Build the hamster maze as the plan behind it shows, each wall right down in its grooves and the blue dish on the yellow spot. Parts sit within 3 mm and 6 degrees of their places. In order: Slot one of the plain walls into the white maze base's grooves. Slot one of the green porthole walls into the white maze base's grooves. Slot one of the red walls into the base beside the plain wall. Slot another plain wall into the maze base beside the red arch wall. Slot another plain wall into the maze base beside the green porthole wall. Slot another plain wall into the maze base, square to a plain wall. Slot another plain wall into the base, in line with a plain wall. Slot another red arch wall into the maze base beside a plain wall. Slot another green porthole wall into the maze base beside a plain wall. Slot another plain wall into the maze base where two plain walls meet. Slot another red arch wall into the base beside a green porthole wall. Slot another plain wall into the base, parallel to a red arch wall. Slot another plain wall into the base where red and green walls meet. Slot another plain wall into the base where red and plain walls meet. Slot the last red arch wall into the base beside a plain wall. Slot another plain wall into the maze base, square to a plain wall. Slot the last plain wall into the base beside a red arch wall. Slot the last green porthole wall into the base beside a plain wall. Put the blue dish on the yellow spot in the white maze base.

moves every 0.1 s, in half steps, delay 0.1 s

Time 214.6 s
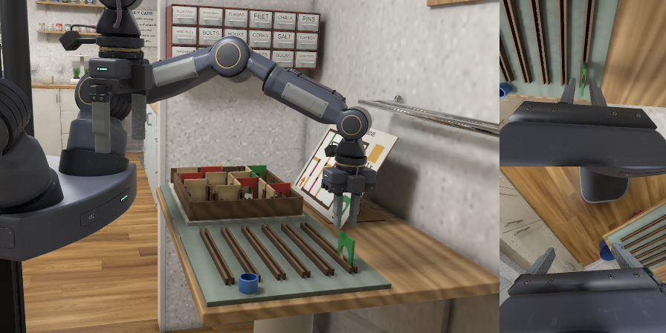C513 R452541443500600500522500598110e378456436 L558601519499600500596501527027e491512546

L500546496
L499532502
L501516503
hold
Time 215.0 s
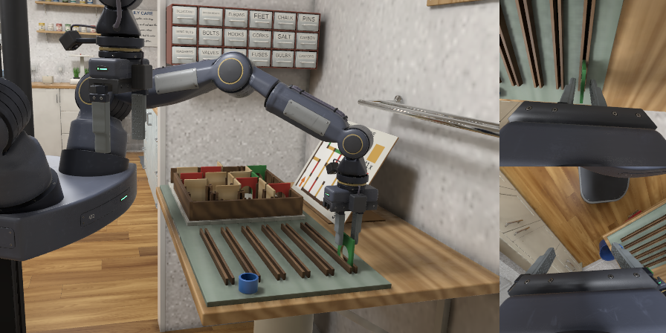C513 R452541443500600500522500598110e378456436 L559608519499600500596501527027e492518545

hold
hold
L497498501500500500473
hold
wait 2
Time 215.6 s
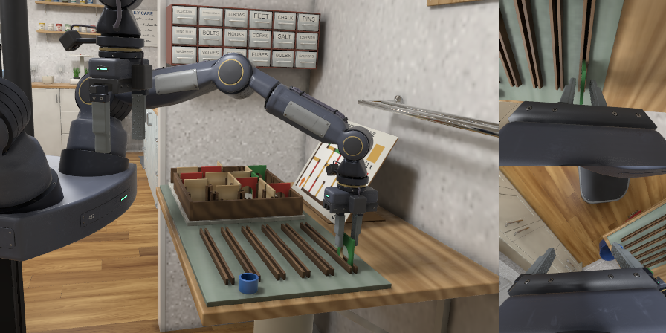C513 R452541443500600500522500598110e378456436 L559609519499600500596501527014e492518545

hold
hold
L498490503
L498474503
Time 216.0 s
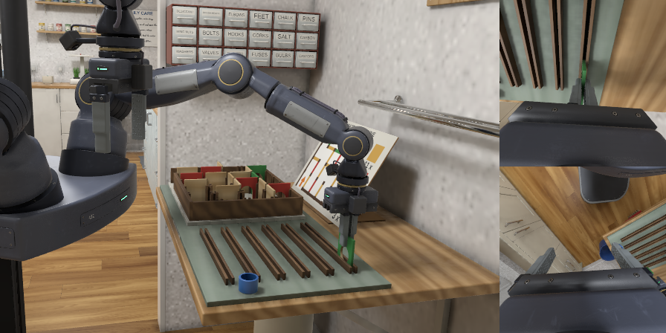C513 R452541443500600500522500598110e378456436 L559608519499600500596501527005e492517545

L496450502
L491422507
L483404520
L469406540
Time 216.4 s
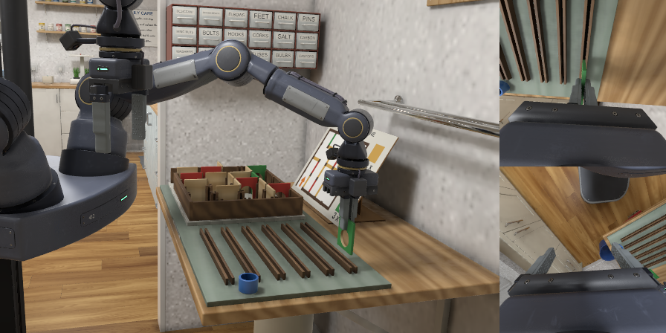C513 R452541443500600500522500598110e378456436 L557594520500600500596500527005e490506548

L453424560500500500500
L441454577
L435476587
L432490592
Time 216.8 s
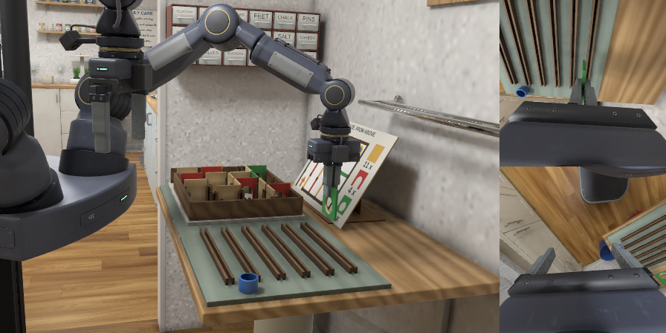C513 R452541443500600500522500598110e378456436 L546583535500600500596500526005e481487560

L429498593
L430500591
L430498591
L431498589
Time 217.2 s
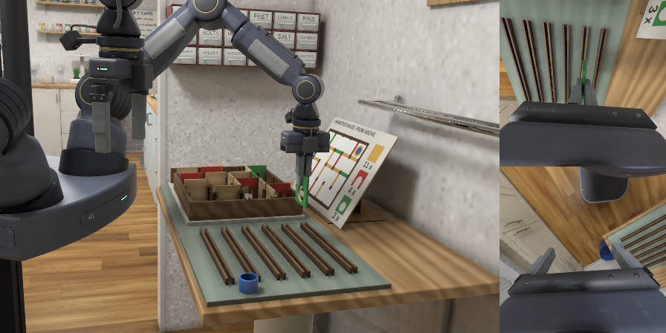C513 R452541443500600500522500598110e378456436 L532582555500600500596500527005e472476572

L430500591
L431500589
L430498591
L431498589
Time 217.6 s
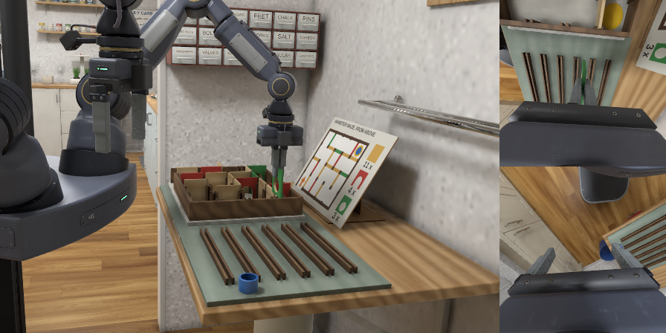C513 R452541443500600500522500598110e378456436 L518583574500600500596500527005e462470583

L429498588
L430500587
L435502582
L449506567
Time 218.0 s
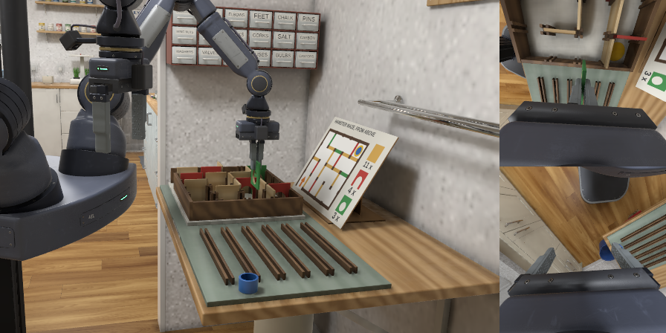C513 R452541443500600500522500598110e378456436 L503583594500600500596500527005e452466591

L467510543
L483514520
L495514504
L498508499
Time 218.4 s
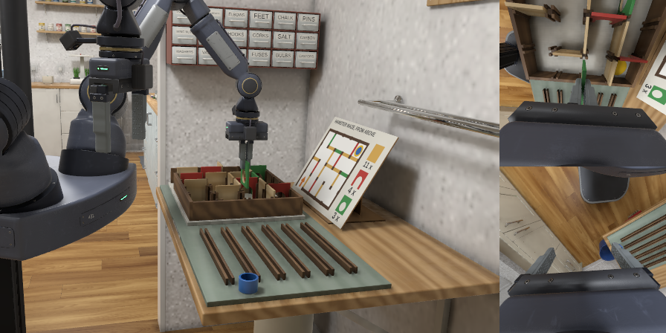C513 R452541443500600500522500598110e378456436 L500586598500600500596500527005e451466594

L498502499
hold
hold
L498500499
L498504499
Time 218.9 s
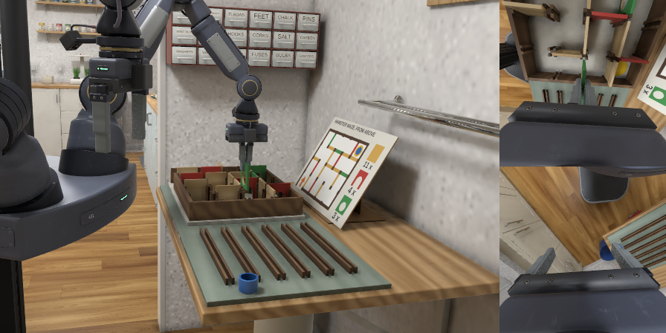C513 R452541443500600500522500598110e378456436 L500586598500600500596500527005e451467594

L500512500
L500520500
L498526499
L497532501
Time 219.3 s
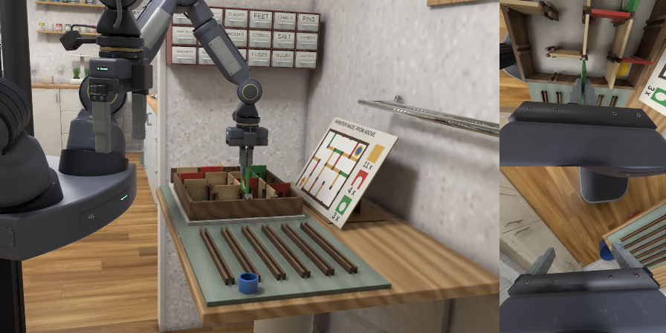C513 R452541443500600500522500598110e378456436 L500590598500600500596500527005e454469594

L497536501
L497544501
L498548499
L498544499
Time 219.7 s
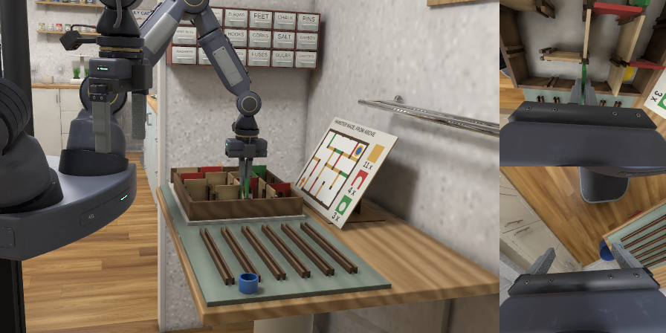C513 R452541443500600500522500598110e378456436 L500600598499600500596501527005e461474595

L498536499
L497524501
L497512501500500500514
hold
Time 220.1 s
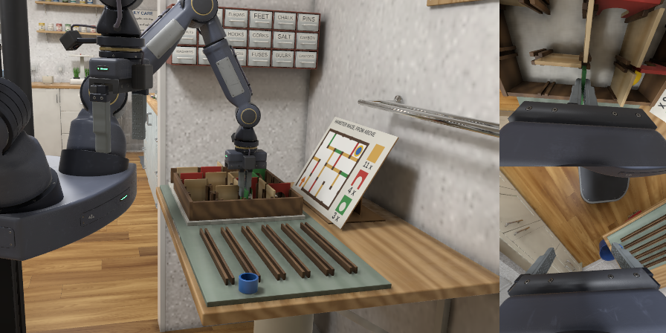C513 R452541443500600500522500598110e378456436 L500606598499600500596501527005e464477595

hold
hold
hold
hold
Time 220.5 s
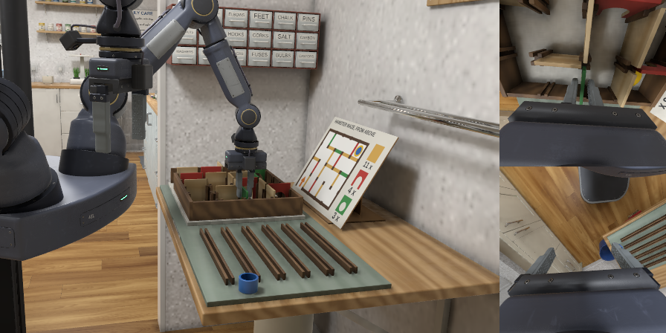C513 R452541443500600500522500598110e378456436 L500606598499600500596501527019e464477595

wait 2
L498492499501500498508
L498478499
L499462497500500500540
L499450490500498500540
L498452471500498500540
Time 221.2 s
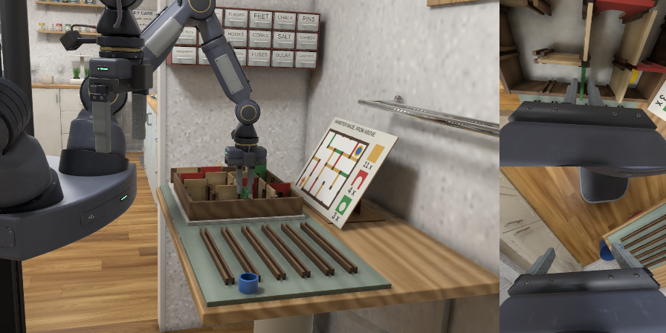C513 R452541444500600500522500598110e378456436 L501599597500600500596500527039e460473594

L501466440500496500500
L502480413500492500500
L502492399500486500500
L502498394500484500500
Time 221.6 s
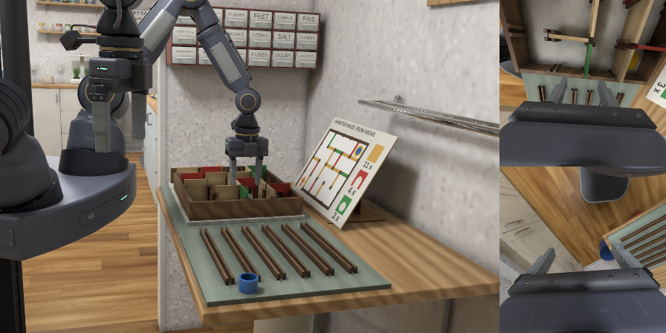C513 R452541443500600500522500598110e378456436 L501594584500600500595500531059e459469586

L501500392499480502500
L503498393498478499500
L502498390498476499500
L501498392500476500500
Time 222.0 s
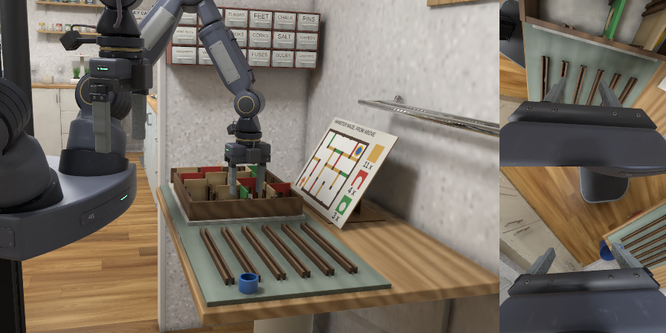C513 R452541443500600500522500598110e378456436 L502594561500600500589500545064e463468572

L502498394500474500500
L504498391498472499500
L502498390498472499500
L502500394500472500500
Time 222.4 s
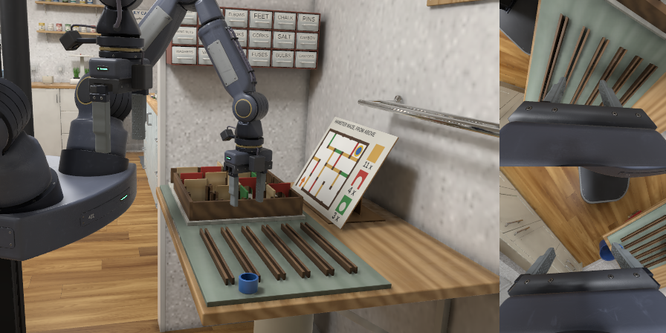C513 R452541443500600500522500598110e378456436 L502594538500600500579500561064e465469556

L502500394500474500500
L503498393498474499500
L501498392497474501500
L502500394499478502500
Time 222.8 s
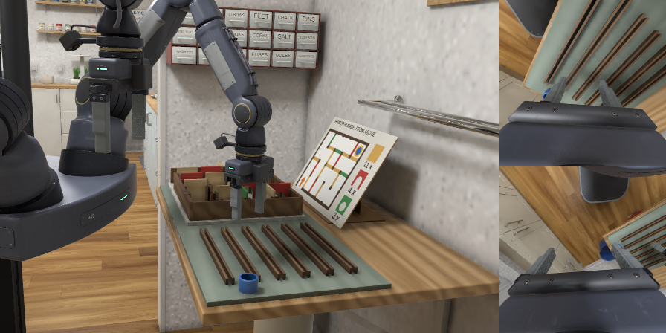C513 R452541443500600500522500598110e378456436 L503594515500600500565500576064e464473540

L502502394500480500500
L503512397498482499500
L502530406498486499500
L502546422500488500500
